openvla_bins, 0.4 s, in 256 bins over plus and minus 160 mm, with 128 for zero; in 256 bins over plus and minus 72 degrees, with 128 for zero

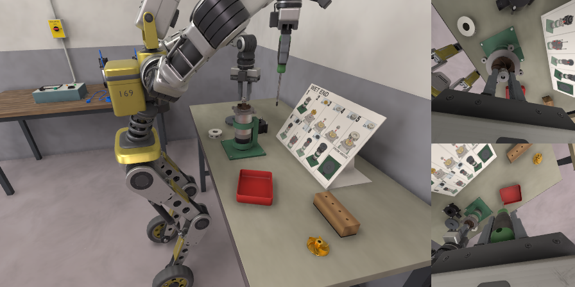R 189 -243 658, 2 87 49, -19 48 -86, 32. L 121 -194 978, 2 87 49, 90 20 -38, 23. Base. Camera 565, -2 -87 -49

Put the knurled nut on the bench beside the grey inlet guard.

128 128 128 128 128 128 53 128 128 128 127 97 110 1 128 128 128
